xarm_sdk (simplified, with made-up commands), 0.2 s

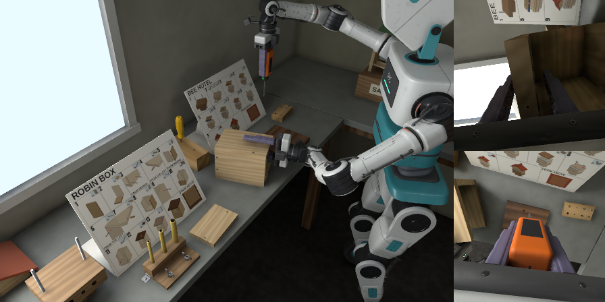R 576 -225 328, -1 0 -100, -37 -93 0, 42. L 614 52 148, 99 -12 1, 1 0 -100, 50. Base. Camera 478 1185 985, 15 -78 -61, -98 -18 -1
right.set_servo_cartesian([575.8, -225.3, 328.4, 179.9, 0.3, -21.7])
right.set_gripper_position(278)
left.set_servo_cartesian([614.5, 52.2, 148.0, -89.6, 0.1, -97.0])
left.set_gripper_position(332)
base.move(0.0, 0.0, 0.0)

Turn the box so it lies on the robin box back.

right.set_servo_cartesian([575.6, -225.3, 329.6, 179.9, 0.3, -21.7])
right.set_gripper_position(212)
left.set_servo_cartesian([617.6, 52.0, 148.3, -89.8, 0.1, -97.1])
base.move(0.0, 0.1, 0.0)
